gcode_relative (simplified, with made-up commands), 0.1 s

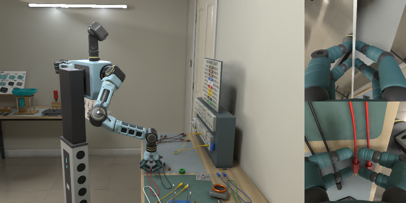R 145 -492 8, 4 7 -100, -81 58 0, 7, tips 19 -12 109, 19 12 109, -19 12 109, -19 -12 109. L 246 519 360, -25 0 -97, 97 0 -25, 0, tips 19 4 129, 19 -8 129, -19 -9 130, -19 3 130. Base. Camera -703 -1627 713, 59 78 -21, 80 -60 1

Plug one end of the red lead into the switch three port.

T1 G91 G1 X1.6 Y-0.9 Z-1.0 A0.0 B0.0 C0.0 S7.1
